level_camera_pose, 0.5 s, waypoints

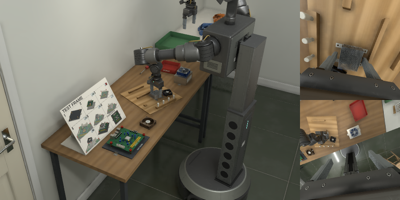R 272 910 2244, 0 100 0, 60 0 80, 110. L 51 1362 2079, 0 100 -1, -65 0 76, 75. Base. Camera 1400, 0 56 83, 100 -1 0
R568728811500600500560500580110 L513841770500600499435500576075 B500500500

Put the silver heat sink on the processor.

L513841770500600500435500576047 B500500499
